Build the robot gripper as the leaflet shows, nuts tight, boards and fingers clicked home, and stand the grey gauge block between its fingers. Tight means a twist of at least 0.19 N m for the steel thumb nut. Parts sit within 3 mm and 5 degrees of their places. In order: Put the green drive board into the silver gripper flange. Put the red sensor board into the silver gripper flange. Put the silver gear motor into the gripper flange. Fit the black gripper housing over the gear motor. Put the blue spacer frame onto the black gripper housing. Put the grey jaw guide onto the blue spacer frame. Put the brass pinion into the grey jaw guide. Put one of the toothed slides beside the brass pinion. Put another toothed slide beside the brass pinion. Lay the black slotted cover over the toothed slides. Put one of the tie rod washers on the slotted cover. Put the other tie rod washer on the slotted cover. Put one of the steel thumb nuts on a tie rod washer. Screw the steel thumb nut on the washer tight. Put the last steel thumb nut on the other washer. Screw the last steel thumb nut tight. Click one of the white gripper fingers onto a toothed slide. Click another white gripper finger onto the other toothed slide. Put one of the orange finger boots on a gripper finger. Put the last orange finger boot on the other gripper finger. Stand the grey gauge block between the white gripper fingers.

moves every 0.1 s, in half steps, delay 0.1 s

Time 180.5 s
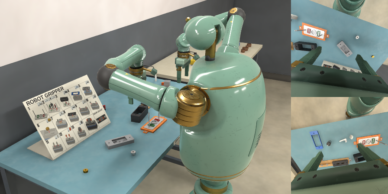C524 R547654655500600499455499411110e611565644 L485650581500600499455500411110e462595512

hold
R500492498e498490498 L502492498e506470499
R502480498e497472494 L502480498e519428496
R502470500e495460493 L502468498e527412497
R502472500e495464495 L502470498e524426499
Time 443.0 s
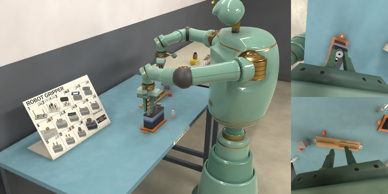C524 R519665699500600500484500401032e566611754 L498682610501600499414501551022e536611550

L502500500500602500500
L502500498500602500500
L502500498500604498500
L502500498500604498500
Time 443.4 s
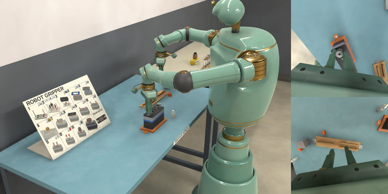C524 R519665699500600500484500401032e566611754 L498682610501600499475501597022e536615549

L502500498500602500500
L502500498500602500500
L500500498500604500500
L500500498500604500500
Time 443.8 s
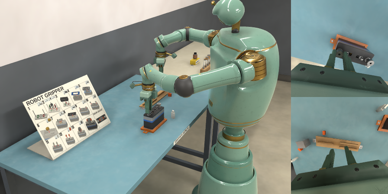C524 R519665699500600500484500401032e566611754 L499682610501600500551500586022e537620549

L501500496500604498500
L501500496500596498510e502510500
L501500496500556500508
L501500496500508500500
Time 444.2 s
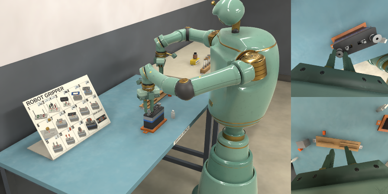C524 R519665699500600500484500401032e566611754 L499682610501600499595499532032e538624549

L500498500500454500500
L500498502500412500500
L502498502500394500500
L502500500500392500500
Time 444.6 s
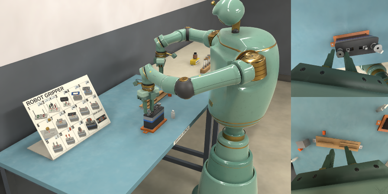C524 R519665699500600500484500401032e566611754 L498682610501600499573500568030e538622549

L502500498500394500500
L500498498500394500500
L502498500500392500500
L502498500500394500500
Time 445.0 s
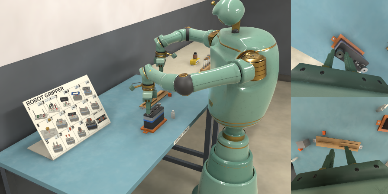C524 R519665699500600500484500401032e566611754 L498682610501600500502500600030e537618549

L502498500498394500500
L500498500498394500500
L500500500500392500500e498472504
L502500500500392502500
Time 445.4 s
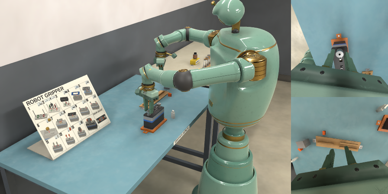C524 R519665699500600500484500401032e566611754 L499682610501600499429501570030e536614549

L502498500500392500500
L502498500500394500500
L500498500500394500500
L502500500500394500500
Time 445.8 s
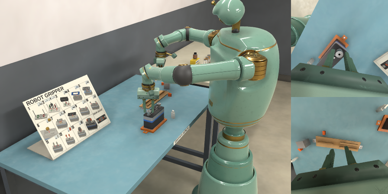C524 R519665699500600500484500401032e566611754 L499682610501600499400501496030e535608550

L502498500500394500500e496470514
L502498500500394500500
L500498500500394500500
L502500500500394500500
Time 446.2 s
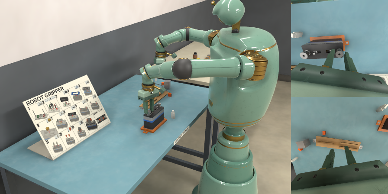C524 R519665699500600500484500401032e566611754 L499682610501600500434500425030e535602552

L502500500500392500500
L502500500500392500500e502466518
L500498500498394500500
L500498500500400500500
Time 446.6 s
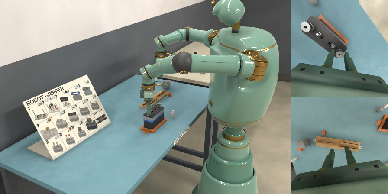C524 R519665699500600500484500401032e566611754 L499682610500600499508499400030e535596555

L502498500500436500500
hold
hold
hold
